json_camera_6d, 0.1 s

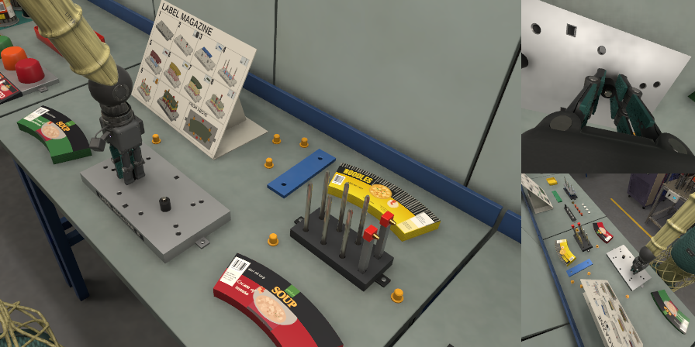R -308 -6 1121, -1 76 65, -70 -47 54, 20. Base. Camera 784, 1 -76 -65
{"arm": {"position": [-0.308, -0.006, 1.121], "rotation": [-0.718, 0.449, -0.531, -0.696, -0.470, 0.543], "gripper": 0.020}, "base": [0.000, 0.000, 0.000]}

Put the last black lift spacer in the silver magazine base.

{"arm": {"position": [-0.308, -0.006, 1.121], "rotation": [-0.718, 0.449, -0.531, -0.696, -0.470, 0.543], "gripper": 0.048}, "base": [0.000, 0.000, 0.000]}
